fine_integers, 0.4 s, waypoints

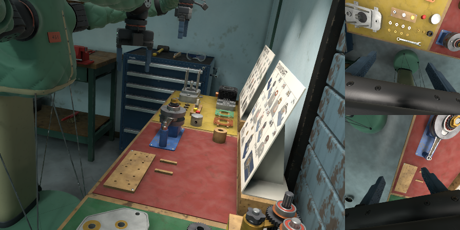R 556 -229 277, 1 -1 -100, 87 50 0, 80. L 634 225 362, 0 0 -100, 0 -100 0, 110. Base. Camera 847 -1135 475, -15 93 -35, 97 20 11
55558,-22925,27733,15630,27093,-101,8023,63441,22461,36231,-31396,-20,31,11000,0,0,0

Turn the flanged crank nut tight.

done
